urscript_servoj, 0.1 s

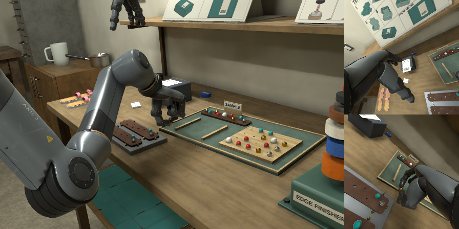R joints 8 29 -18 115 4 -82 45, 561 -265 48, 3 -1 -100, 96 -28 3, 0, tips 17 34 107, 25 56 109, 6 44 64, -14 43 57. L joints 103 30 -70 68 -109 82 -120, 618 -94 323, 0 0 -100, -100 0 0, 96, tips 17 13 122, 29 -106 123, 6 -107 125, -18 -107 121. Torso joints 649. Camera -114 -773 392, 75 56 -35, 57 -82 -8
servoj([0.1362, 0.5089, -0.3196, 2.0001, 0.0714, -1.4297, 0.7768]) # right
rq_move(255) # right
set_thumb([0.017, 0.034, 0.107]) # right
set_index([0.025, 0.056, 0.109]) # right
set_middle([0.006, 0.044, 0.064]) # right
set_ring([-0.014, 0.043, 0.057]) # right
servoj([1.7992, 0.5304, -1.2277, 1.1850, -1.8987, 1.4312, -2.0958]) # left
rq_move(0) # left
set_thumb([0.017, 0.013, 0.122]) # left
set_index([0.029, -0.106, 0.123]) # left
set_middle([0.006, -0.107, 0.125]) # left
set_ring([-0.018, -0.107, 0.121]) # left
set_torso([0.649])

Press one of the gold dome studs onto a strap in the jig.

servoj([0.1231, 0.4569, -0.4325, 2.0529, -0.0545, -1.4990, 0.8774]) # right
set_thumb([0.018, 0.039, 0.105]) # right
set_index([0.025, 0.050, 0.106]) # right
set_ring([-0.013, 0.043, 0.057]) # right
servoj([1.7977, 0.5299, -1.2288, 1.1861, -1.9003, 1.4294, -2.0939]) # left
set_torso([0.650])
